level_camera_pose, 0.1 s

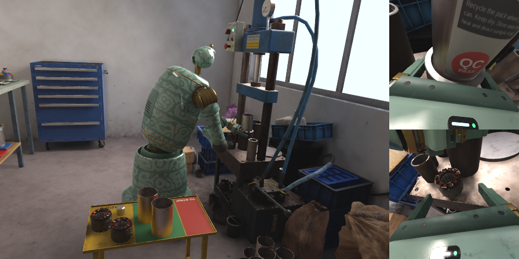R 268 626 1867, 70 49 52, 59 1 -81, 110. L 431 570 1914, 89 31 -34, -35 0 -94, 106. Base. Camera 1141, 1 28 96, 100 -5 0
R567656717570549552559501419110 L608642729589531466465500406106 B500500500

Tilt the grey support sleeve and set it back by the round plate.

R566656720571550550558499418110 L609643730590532469467501406096
